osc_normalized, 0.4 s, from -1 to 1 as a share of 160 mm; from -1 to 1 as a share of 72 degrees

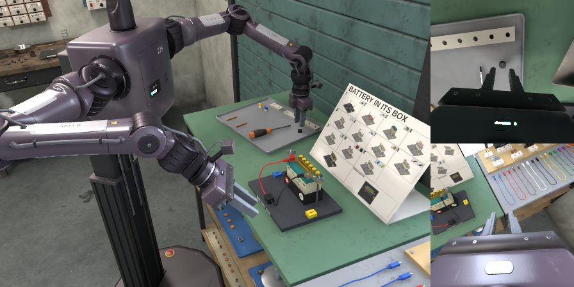R 495 -314 266, 68 19 -71, 27 -96 0, 26. L 499 471 55, 0 0 -100, 62 -78 0, 29. Base. Camera 660 -906 814, -32 79 -52, 94 32 -8

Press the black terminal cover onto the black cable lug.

[0.000, 0.000, 0.000, 0.000, 0.000, 0.000, 0.53, -0.002, -0.003, -0.083, 0.000, 0.000, 0.000, 0.46, 0.000, 0.000, 0.000]
